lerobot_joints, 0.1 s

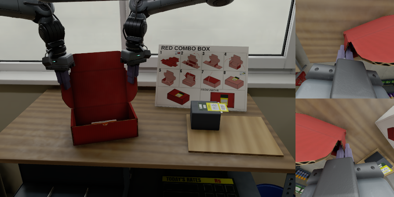R joints 58 35 -85 98 -73 -28 117, 420 -130 190, 6 9 -99, 50 -86 -5, 7. L joints 57 35 -84 98 -73 -29 116, 422 130 191, 6 -9 -99, -51 -86 4, 7. Torso joints 660. Base. Camera -593 51 561, 89 -21 -41, -24 -97 -1
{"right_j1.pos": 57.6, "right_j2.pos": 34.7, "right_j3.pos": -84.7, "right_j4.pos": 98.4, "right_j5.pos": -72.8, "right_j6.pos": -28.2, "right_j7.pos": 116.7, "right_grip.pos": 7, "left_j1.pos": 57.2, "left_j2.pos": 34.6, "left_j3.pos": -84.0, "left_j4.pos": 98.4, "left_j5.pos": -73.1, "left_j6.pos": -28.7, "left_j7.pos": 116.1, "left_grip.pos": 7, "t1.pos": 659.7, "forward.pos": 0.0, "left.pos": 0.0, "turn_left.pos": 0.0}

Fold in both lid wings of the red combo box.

{"right_j1.pos": 61.0, "right_j2.pos": 31.6, "right_j3.pos": -89.7, "right_j4.pos": 98.6, "right_j5.pos": -73.5, "right_j6.pos": -29.2, "right_j7.pos": 138.6, "right_grip.pos": 0, "left_j1.pos": 61.1, "left_j2.pos": 31.5, "left_j3.pos": -89.7, "left_j4.pos": 98.7, "left_j5.pos": -73.7, "left_j6.pos": -29.3, "left_j7.pos": 138.4, "left_grip.pos": 0, "t1.pos": 659.2, "forward.pos": 0.1, "left.pos": 0.1, "turn_left.pos": 0.0}
